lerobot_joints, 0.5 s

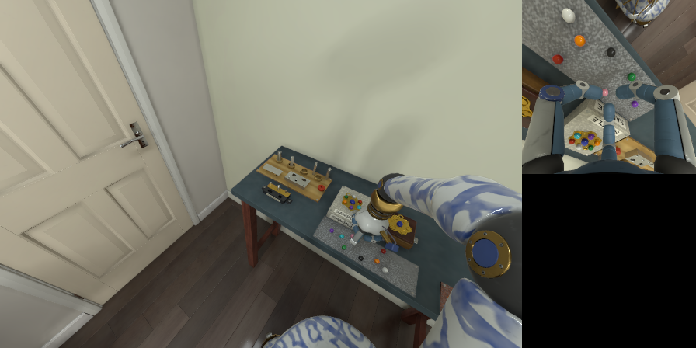R joints -19 19 -1 111 0 50 -88, 457 126 55, 1 0 -100, -27 96 0, 22, tips 0 -19 133, 17 10 133, -17 10 133. Torso joints 518. Base. Camera 5 202 647, 58 44 -69, 61 -79 0
{"j1.pos": -18.6, "j2.pos": 18.9, "j3.pos": -1.1, "j4.pos": 110.8, "j5.pos": 0.3, "j6.pos": 50.0, "j7.pos": -88.4, "grip.pos": 16, "thumb_x.pos": 0.0, "thumb_y.pos": -18.9, "thumb_z.pos": 132.6, "index_x.pos": 16.7, "index_y.pos": 9.7, "index_z.pos": 133.2, "middle_x.pos": -16.9, "middle_y.pos": 9.8, "middle_z.pos": 133.2, "t1.pos": 518.0, "forward.pos": 0.0, "left.pos": 0.0, "turn_left.pos": 0.0}

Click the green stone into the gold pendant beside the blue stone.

{"j1.pos": -20.7, "j2.pos": 19.5, "j3.pos": 1.9, "j4.pos": 117.7, "j5.pos": -0.3, "j6.pos": 43.2, "j7.pos": -90.1, "grip.pos": 16, "thumb_x.pos": 0.0, "thumb_y.pos": -18.6, "thumb_z.pos": 132.6, "index_x.pos": 16.6, "index_y.pos": 9.2, "index_z.pos": 133.1, "middle_x.pos": -16.1, "middle_y.pos": 9.3, "middle_z.pos": 133.1, "t1.pos": 518.1, "forward.pos": -0.1, "left.pos": 0.0, "turn_left.pos": 0.0}
